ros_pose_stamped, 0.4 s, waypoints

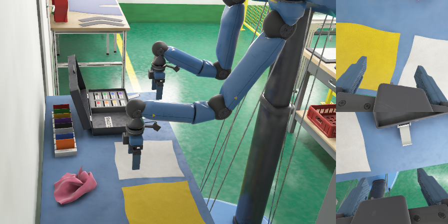R 387 -252 215, 0 0 -100, 0 -100 0, 94. L 567 193 161, 0 0 -100, 0 -100 0, 94. Base. Camera 792 1427 1102, -23 -83 -50, -97 23 8
right_pose: {position: {x: 0.3867, y: -0.2522, z: 0.2146}, orientation: {x: -1.000, y: 0.000, z: 0.000, w: 0.001}}
right_gripper: {position: 0.0940}
left_pose: {position: {x: 0.5666, y: 0.1930, z: 0.1610}, orientation: {x: -1.000, y: 0.000, z: -0.001, w: 0.001}}
left_gripper: {position: 0.0940}
base: {forward: 0.0000, left: 0.0000, turn_left: 0.000}

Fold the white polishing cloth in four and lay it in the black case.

right_pose: {position: {x: 0.3870, y: -0.2502, z: 0.1181}, orientation: {x: -1.000, y: 0.000, z: 0.000, w: 0.000}}
left_pose: {position: {x: 0.5672, y: 0.1947, z: 0.0627}, orientation: {x: -1.000, y: 0.000, z: 0.000, w: 0.000}}
base: {forward: 0.0000, left: 0.0002, turn_left: 0.000}
